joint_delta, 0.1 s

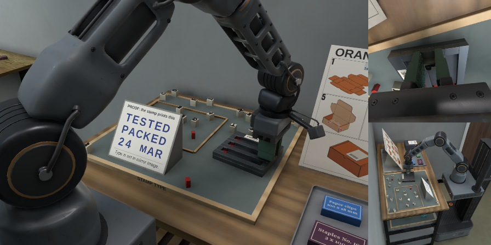R joints 23 41 95 0 45 -108, 509 -194 47, -1 0 -100, -100 9 1, 19. Torso joints 513. Base. Camera -141 -353 469, 75 45 -47, 52 -86 0

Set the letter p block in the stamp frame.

R500500500500500500515 B500500500
